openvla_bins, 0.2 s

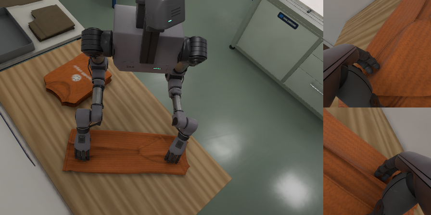R -408 237 1382, -16 54 83, 6 84 -54, 86, tips 15 -5 125, 25 95 126, 5 97 126, -15 91 122, -37 91 108. L 55 264 1453, -17 55 82, 47 -69 56, 81, tips 15 1 124, 25 -96 125, 5 -96 125, -15 -90 121, -37 -89 109. Base. Camera 1362, 16 -53 -84

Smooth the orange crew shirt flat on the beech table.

128 128 128 128 128 128 226 128 128 128 128 128 128 128 128 128 128 128 128 128 128 128 128 128 128 128 128 128 217 128 128 128 128 128 128 128 128 128 128 128 128 128 128 128 122 102 150
